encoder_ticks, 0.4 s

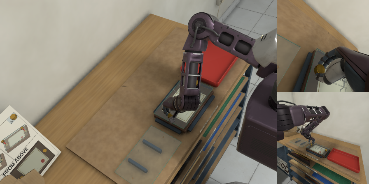R joints 101 11 -140 120 -137 71 -36, 433 -46 73, -1 0 -100, 96 -26 -1, 20, tips 13 23 104, 20 56 105, 5 55 105, -9 36 47, -18 35 43. Torso joints 759. Base. Camera 11 494 1089, 47 -43 -77, -79 -59 -15
3197,2172,455,3413,486,2851,1637,20,13,23,104,20,56,105,5,55,105,-9,36,47,-18,35,43,759,0,0,2048

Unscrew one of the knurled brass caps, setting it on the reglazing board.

3164,2403,487,3417,232,2506,1080,5,13,34,101,19,50,103,5,50,103,-9,36,47,-18,35,43,759,0,0,2048
